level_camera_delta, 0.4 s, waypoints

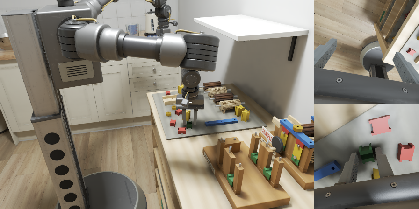R 115 538 864, 0 100 0, -99 0 12, 33. L 27 355 1436, 0 100 0, 31 0 -95, 110. Base. Camera 575, -2 46 89, 100 5 0

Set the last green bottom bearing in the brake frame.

R500504500500500500467 L500500500 B500500499
